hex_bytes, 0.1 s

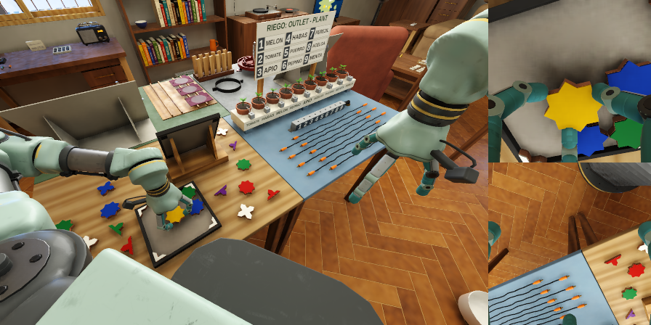R 278 313 246, 0 100 0, -92 0 39, 142, tips 0 -82 147, 71 41 147, -71 41 147. L -224 563 289, 0 100 0, -76 0 65, 50, tips 0 33 146, 29 -17 146, -29 -17 146. Base. Head 23 47. Camera 600, 0 74 68, 100 0 0

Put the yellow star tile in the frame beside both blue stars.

80080080080080080000080080080080080080080080080080080182E800800800C00800800800800800800800800800800800800800800
